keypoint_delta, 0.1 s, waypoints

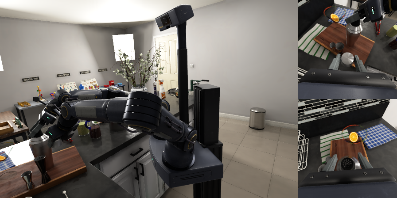R -606 309 722, -62 67 -41, -55 0 84, 66. L -436 321 629, -64 71 30, 42 0 91, 43. Base. Camera 1466, -2 25 97, 100 8 0

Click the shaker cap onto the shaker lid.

R502496502500500500500500500 L500500500496500491504500509 B501500500
